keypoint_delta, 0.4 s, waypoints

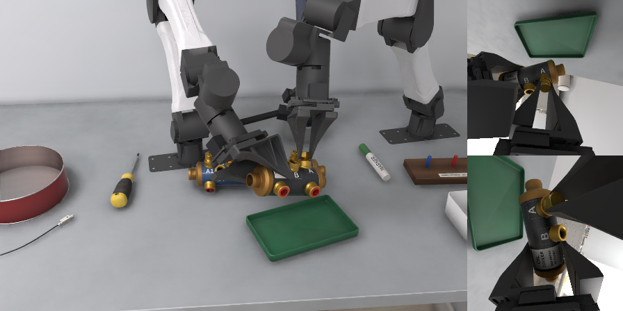R 82 499 670, 50 56 -66, 46 -82 -35, 53. L 130 473 719, -4 82 -56, 100 6 2, 17. Camera 636, 0 55 83, 100 0 0

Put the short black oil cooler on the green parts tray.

R501500501504492496494509503 L498504502518505506486495493
